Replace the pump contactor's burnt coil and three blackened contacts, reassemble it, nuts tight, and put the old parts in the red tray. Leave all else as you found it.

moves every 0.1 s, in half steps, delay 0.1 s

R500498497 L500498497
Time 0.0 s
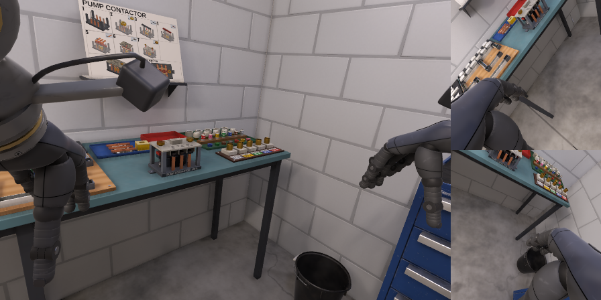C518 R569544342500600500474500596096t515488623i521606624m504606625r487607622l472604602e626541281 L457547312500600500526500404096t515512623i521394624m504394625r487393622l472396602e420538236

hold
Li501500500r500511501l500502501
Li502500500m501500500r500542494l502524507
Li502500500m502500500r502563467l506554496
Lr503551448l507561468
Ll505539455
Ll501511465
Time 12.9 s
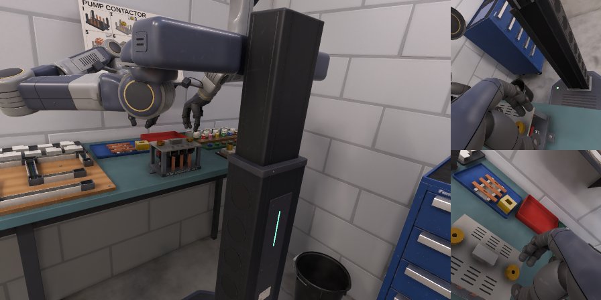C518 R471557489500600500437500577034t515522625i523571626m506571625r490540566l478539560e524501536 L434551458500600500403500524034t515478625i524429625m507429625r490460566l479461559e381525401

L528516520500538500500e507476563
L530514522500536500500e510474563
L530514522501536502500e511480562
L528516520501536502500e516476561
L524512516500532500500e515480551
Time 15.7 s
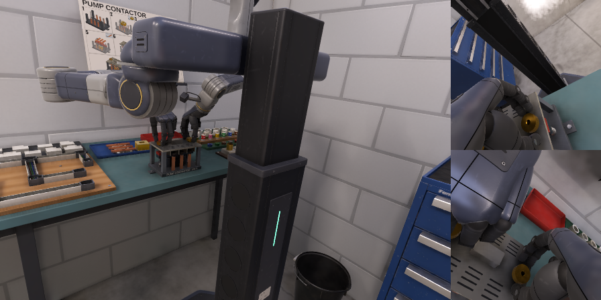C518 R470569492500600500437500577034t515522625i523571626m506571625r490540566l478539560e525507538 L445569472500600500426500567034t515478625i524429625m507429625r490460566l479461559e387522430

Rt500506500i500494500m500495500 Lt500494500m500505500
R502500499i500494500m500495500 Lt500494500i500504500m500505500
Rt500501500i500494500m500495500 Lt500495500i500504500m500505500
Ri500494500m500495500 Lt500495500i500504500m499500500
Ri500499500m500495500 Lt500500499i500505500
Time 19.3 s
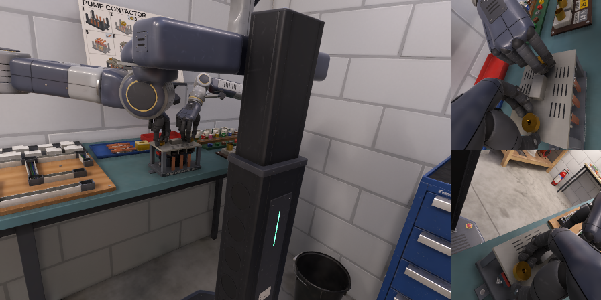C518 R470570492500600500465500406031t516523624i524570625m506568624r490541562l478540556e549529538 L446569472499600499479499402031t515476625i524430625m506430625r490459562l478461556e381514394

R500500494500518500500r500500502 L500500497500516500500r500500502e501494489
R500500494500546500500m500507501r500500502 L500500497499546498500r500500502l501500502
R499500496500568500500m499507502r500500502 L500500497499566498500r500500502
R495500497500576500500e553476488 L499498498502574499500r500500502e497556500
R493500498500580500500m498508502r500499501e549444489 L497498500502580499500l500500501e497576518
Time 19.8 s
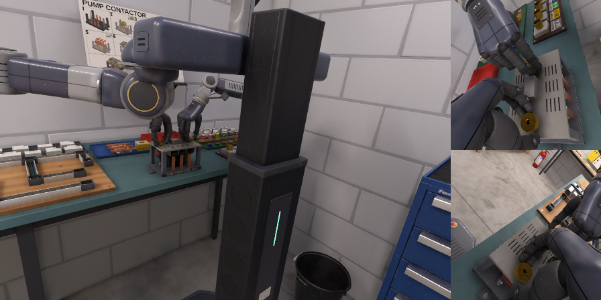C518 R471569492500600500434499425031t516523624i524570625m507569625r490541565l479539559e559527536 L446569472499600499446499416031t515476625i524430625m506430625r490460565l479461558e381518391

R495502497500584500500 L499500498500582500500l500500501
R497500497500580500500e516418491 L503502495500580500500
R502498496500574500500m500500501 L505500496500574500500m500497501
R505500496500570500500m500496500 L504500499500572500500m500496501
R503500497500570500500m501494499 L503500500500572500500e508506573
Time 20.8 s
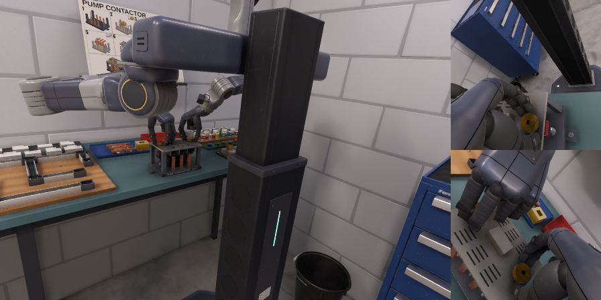C518 R470570492499600499419500558031t516523624i524569625m507570625r490540566l479539559e534507539 L446569472500600499411501546032t515476625i524430625m506429626r490459566l479461559e386528426

R489496515502538499500 L484496512501536502500e512468535
R498496523 L491496521e507466520
R518498532t500506499 L510498533m500503499e512470529
R533500519t499509499 L529500525i499505500m500505498e514486528
R544500483t499510499 L546500492500498500500i498509499m500503499e506494513
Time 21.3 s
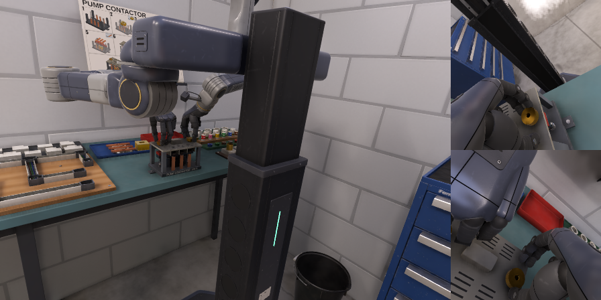C518 R471569497499600501437499577034t515520625i524569625m506570625r490540566l479539559e535505539 L446569476500600500426500567035t515476625i525423626m506429626r490459566l479461559e390521435

R527500458t500503500 L532500464i498509499m500501500e493500485
R492498457t500499500 L495498457i500502500
R465498459 L469498458i500499500m500499500
R458500454 L464500452t504499500
R459500472i500493499 L461500467t508495500
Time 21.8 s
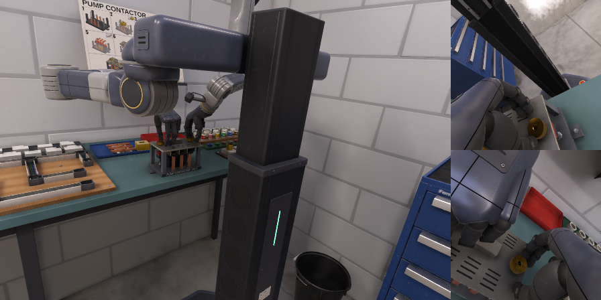C518 R472569490499600500437499578033t515525624i524576626m506570625r490540566l479539559e523506537 L448569470500600500426500567035t508481625i524432625m506431625r490459566l479461559e387521430

R458500510i500497500m500494499 L454498505t507492499i500499500e495496488
R477500538i500499500m500496499 L472498535t501498499e505494515
R514500541i500501500 L510500542t499500500e516498539
R534500521i500501500 L532500528m500501500e513496534
R534500500m500501500 L533500508
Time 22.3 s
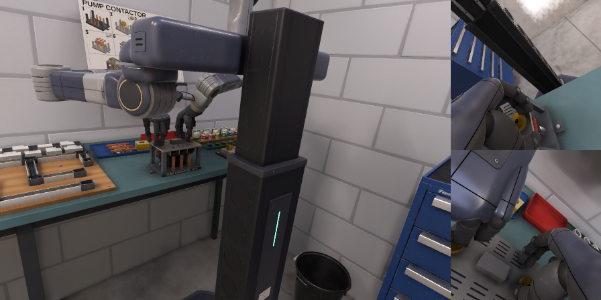C518 R466569493499600500436500577031t521522624i524569625m506569625r490540566l479539559e526507538 L442568472500600499426501568035t516476624i524430625m508423626r490459566l479461559e387521429

R522500492t493502500 L522500494m499509498
Rt494503500
Rt499501500 Lm500501500
Lm500499501
L502498496m500498501
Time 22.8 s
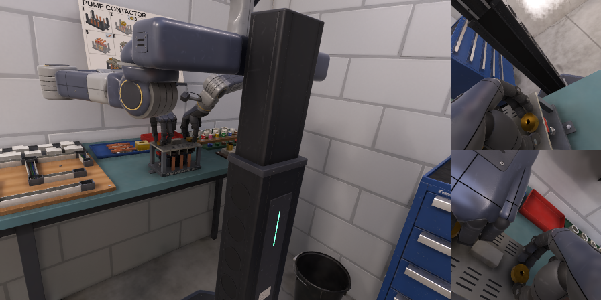C518 R470569492500600500436500577030t514524624i524570625m506570625r490540566l479539559e526507538 L445569472500600499426500567031t515476625i524430625m506431625r490459566l479461559e387521430

Lm500499500
R500498500 L500500500
R494500508 L491500508
R490500519e520498501 L486500517502502499500
R504500529500502500500t501501500e546494508 L501500528
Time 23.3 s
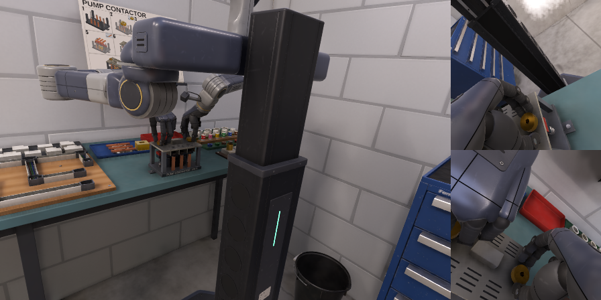C518 R469569493500600500436500577032t514523625i524570625m506570625r490540566l479539559e526507538 L444569472500600499426500567032t515476625i524430625m506429625r490459566l479461559e387521430

R523500530t500505499e565494507 L520502533501500502500m500505499
R539500503t500508499 L539502508i499507499m500506499
R541500467 L544500478i498510499m500501500
R510498454t500501500 L516498457i499505500e489498478
R475498458 L479498455i500500501e480496459
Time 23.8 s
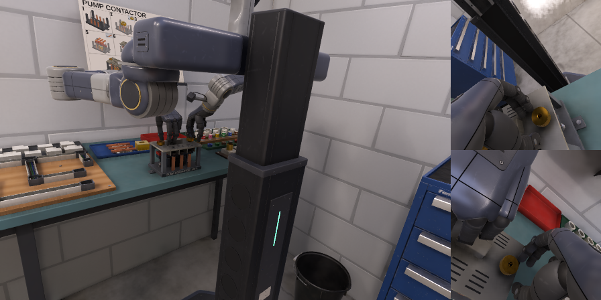C518 R476569494499600500437500578030t515525624i524570625m506570625r490540566l479539559e533506539 L451569475500600500426500568031t515476625i524431625m506431625r490459566l479461559e390522434

R458498457 L465498456i500498500e480500456
R459500459499498498500i501492499 L465500456t506497500e482502455
R460498490i500493499m501496499 L458498486t508492500e492500478
R463498527i500499500m501493499e528496508 L457498524t503495499e503498503
R494500542 L490498540t500499500
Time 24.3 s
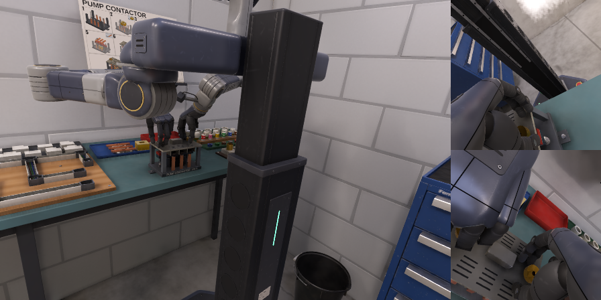C518 R465569488500600500437500577030t515524624i524568625m506571625r490540566l479539559e519506536 L441569467500600500426500567031t516476625i523430625m506430625r490459566l479461559e385521425

R528500539m500499500 L524500540
R541500536m500501500 L538500544
R544500536t492501500 L538500544m498508498e522494547
R546500508t490507499 L544500515m499509498
R540500470t494507499e485492497 L545502479i499508499m500503499
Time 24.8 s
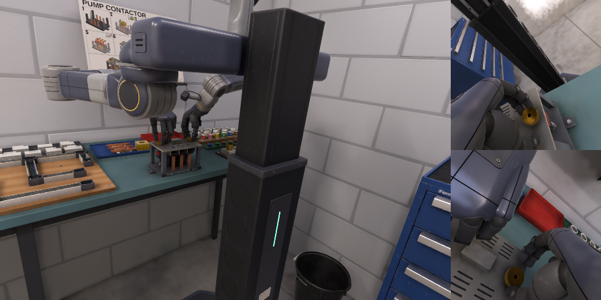C518 R472569497500600500437500578033t516521625i524569625m507570625r490540566l479539559e535507539 L447568476500600500426500568034t515476625i524425626m506430625r490459566l479461559e390521435

R509500455t500502500 L514500458m501500500
R475498458t502500500 L478498456i500501500m500499500
R459498456 L466498455
R458500457t501499500i501493499 L464500455i500499500e482496455
R458500489i500493499m500496499 L458498486t507493499
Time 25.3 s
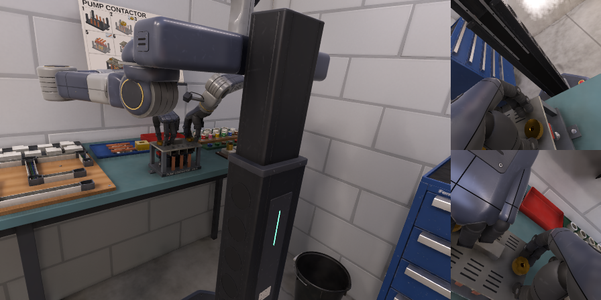C518 R470569489500600500437500578034t515524624i524572626m506575626r490540566l479539559e517506536 L446569468500600500426500568037t511482625i523431625m506431625r490459566l479461559e385521425

R463498527i500498500m500493499e528498508 L459498523
R494498542i500501500m500498500e556494512 L490498540t501499499
R528500539e569496512 L525500542t499500500
R541500536 L538500544
R544500536 L538500544m498508499
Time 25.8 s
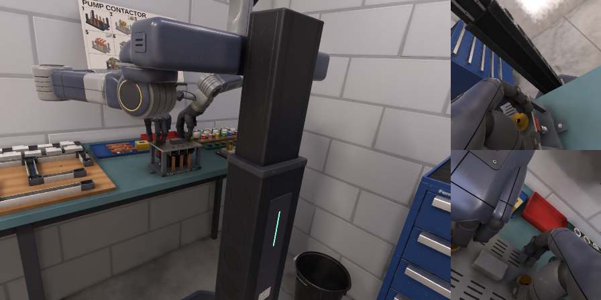C518 R467568493500600499436501577035t522520625i524570625m507569625r490540566l479539559e530506538 L443568473500600499427501568035t516476624i524430625m507423626r490459566l479461559e388521431

R546500508t491508499 L544500515m499509499e511500522
R541502467 L544500478i498508499m500503499e500498500
R508500454t500502500 L513500457m501500500e489496478
R472498458t501500500 L478498456i500501500
R458496457t502499500i500497500 L466498455t501500500m500498500
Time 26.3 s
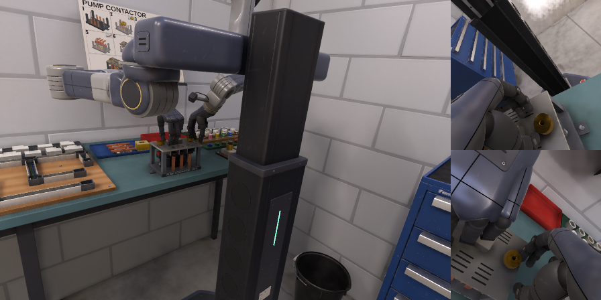C518 R476569493500600500437500578031t513525624i523572625m507569625r490540566l479539559e529506538 L451569473500600500426500568030t514476624i523431625m506432625r490459566l479461559e389521433

R459498459i500492499 L464498455m500499500
R458498489i500493499e478500496 L458498486t508493500
R463500527i500499500m500493498e527496506 L459498523t503495500
R494500542m500498499e554498514 L490500540t500499500
R528500539e566502512 L525500542
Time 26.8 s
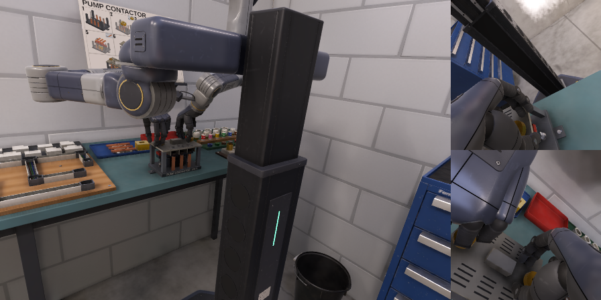C518 R464568491500600500437500577030t515524624i524569625m507569625r490540566l479539559e522506537 L439568469500600500426500567030t516475624i524431625m507430625r490459566l479461559e386521427

R541498536i500501500e579498511 L538498544
R544500536t493502500 L538500544m498509498
R546500508t490507499 L544500515m498510498e511500522
R539500469t495506499 L545500479i498508499m499503499e499498498
R508498454t500502499 L513500457m500499500e489496478
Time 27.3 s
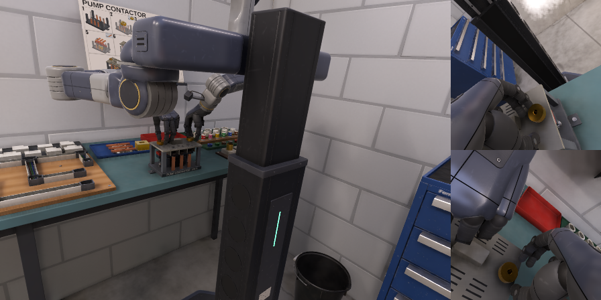C518 R475569496500600499437500578031t514523624i524570625m507569625r490540566l479539559e533505539 L450568476500600500426500568030t515476624i524429625m506432625r490459566l479461559e390521434

R476498463t502500500 L477498459i500501500
R464498483 L469498482i500499500
R474500501i501493499 L473500500
R490498506i500494499 L487498503t505496500
R498498504i500499500 L498498504t502499500
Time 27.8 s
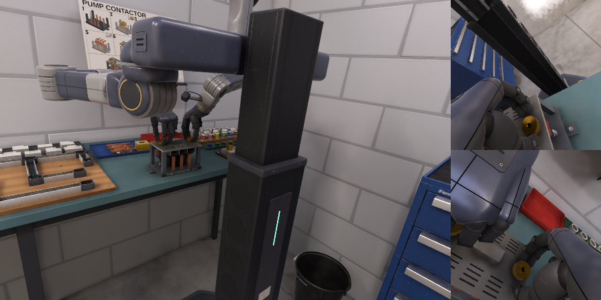C518 R470569491500600500437500578031t515524624i524570625m507570625r490540566l479539559e525506538 L446568471500600500426500568032t514477624i524430625m506430625r490459566l479461559e387521430

Lt500499500
Lt499500500
hold
hold
R494500508 L492498507
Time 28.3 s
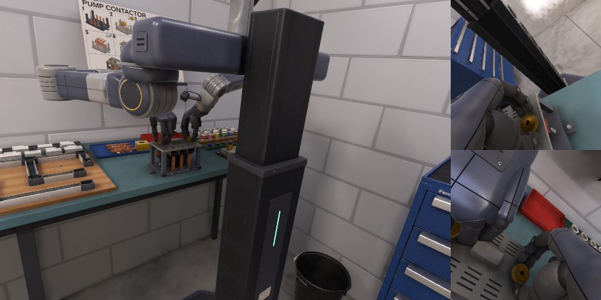C518 R470568492500600500437500577030t515524624i524569625m507570625r490540566l479539559e526506538 L445568472500600500426500567031t515476624i524430625m506430625r490459566l479461559e387521430

R487500519e520494501 L486500517
R504500529 L499500530m500501500
R525500532 L519500534i500503500
R539500503t499508499 L538500510i499507499m500506499e511498522
R541500465 L546500476i498510499m500502500e500496500
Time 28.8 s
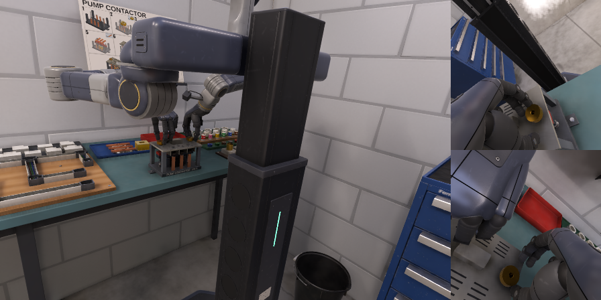C518 R472568497500600500437500578032t515522625i524569625m507570625r490540566l479539559e534505539 L447568477500600500426500568034t515476624i525424626m506430625r490459566l479461559e389521434

R510498454t500501500 L516500457e489496478
R473498460 L478498456i500501500m500499500
R458500457 L465498456t501500500i500499500
R460500457i500493499 L465500456t507497500i500498500
R458498489i500494499e475500493 L460498484t508493499e490498477
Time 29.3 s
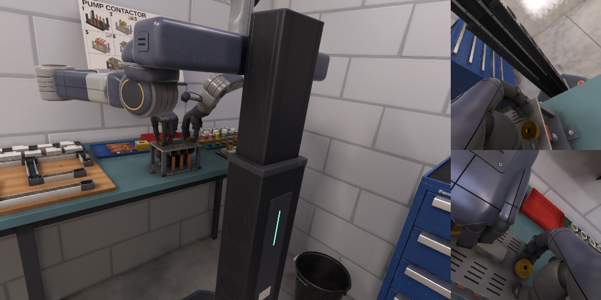C518 R469568488500600500437500578033t515524624i524570625m506575626r490540566l479539559e517506536 L445568467500600500426500568034t513479625i523431625m506430625r490459566l479461559e385521425

R463498527i500499500m500493499e527496506 L459498523t503496499e500494503
R494500542m500498500 L489500542t500499500
R528500539 L524500543
R541500536i500501500m500501500 L538498544
R544500536t493502500 L537500542t499501500m498509498e522494547
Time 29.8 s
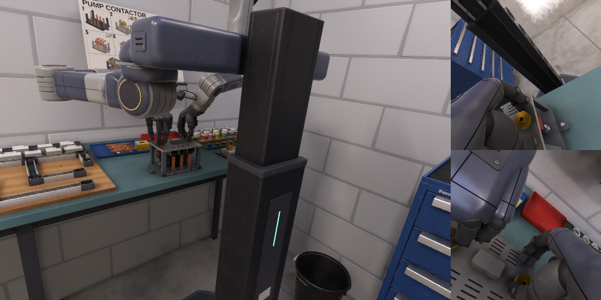C518 R468568494500600499436501577036t522518625i524569625m507569625r490540566l479539559e530506538 L443568474500600499427501568036t516476624i524426626m507423627r490459566l479461559e388521431

R546500508t491507499 L544500515m499510498
R540500470t496506499e483492496 L545500479i499509499m500504499
R508498454t500501499e441490493 L516500457m500500501
R472498458t501500500 L479498455i500501500m500498501
R458498457 L465498456i500499500
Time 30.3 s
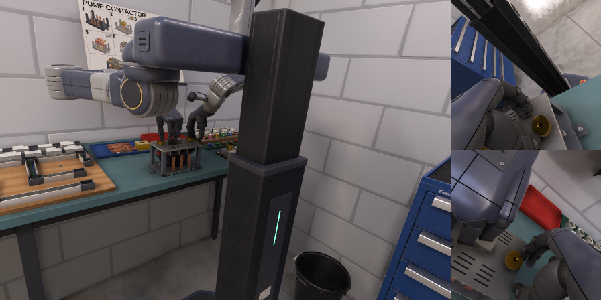C518 R473568491499600500437500578033t514524624i523576626m506570625r490540566l479539559e525505538 L449568471500600500426500568033t510479624i524431625m506431625r490459566l479461559e388521431

R462500459i501493499 L465498456t506497500e482500455
R460500490500498500500i500494499m500496499 L458498486t507492500e489498472
R463500527i500498500m500493499 L457498524t503495500e501494504
R494498542i500501500 L490500540t500499500
R527498537i500501500m500499500 L525500542
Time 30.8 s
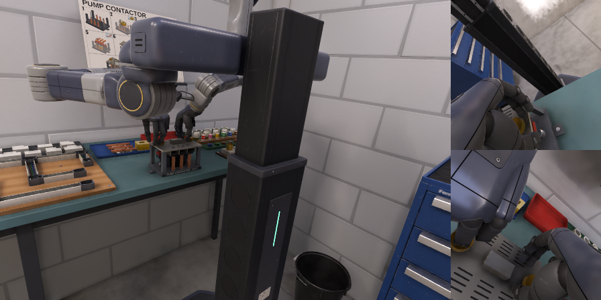C518 R464568492500600500437500577030t516523625i524569625m506569625r490540566l479539559e522506537 L440568470500600500426500568031t516475624i524430625m507428626r490459566l479461559e386521427

R541498536m500501500e576494511 L538498544
R544500536e577492507 L537500542m498509498
R546500508t491508499e538498501 L544500515m499510497
R540502470e485498497 L545502479i498509499m500503499
R507500457t500501500 L514500458i499504500m500499500
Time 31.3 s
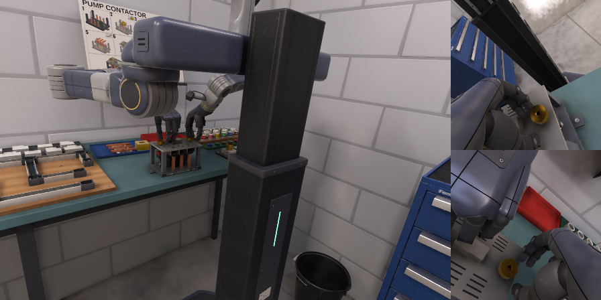C518 R476568494499600500437500577030t513524624i524569625m506570625r490540566l479539559e533504538 L451568475500600500426500568030t515476624i524430625m506432625r490459566l479461559e390521434

R473498457 L479498455i500501500
R459498456t502499500 L466498455i500499500
R460500457i500493499 L464498455e482500455
R458500489i500494500 L458498486t507493500e489496472
R463498527i500499500m501493499 L457498524e501494504
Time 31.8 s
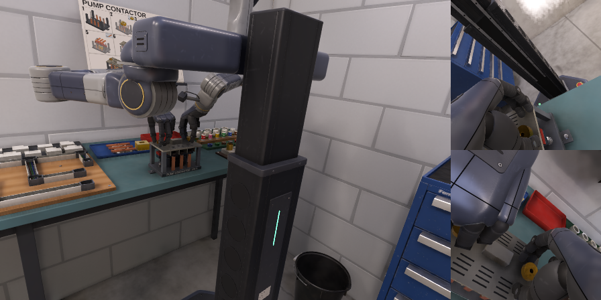C518 R468568487500600500437500577033t515524624i524570625m506574626r490540566l479539559e517505536 L444568466500600500426500568033t514478624i524430625m506430625r490459566l479461559e385521425

R494498542 L490500540t500499500
R527500535m500499500e563494512 L526500536
R535500510e536490505 L536498517
R529500494t494502500m500501500e506498500 L528500499m499508499
R515500493t494503499 L515500493m500507499
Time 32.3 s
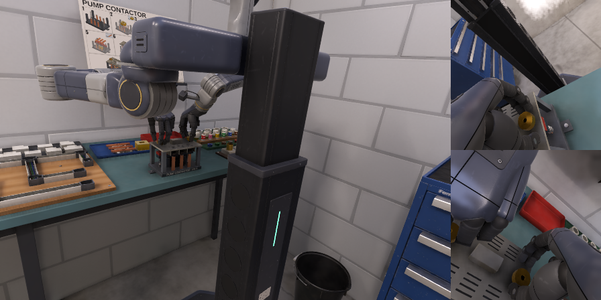C518 R469568492500600500437500577032t518522625i524569625m506569625r490540566l479539559e526504537 L444568472500600500426500568032t515476624i524430625m506427626r490459566l479461559e387521430

Lm500502500
Rt500501500
Rt501500500 Lm500499500
R502498496 Lm500499500
hold
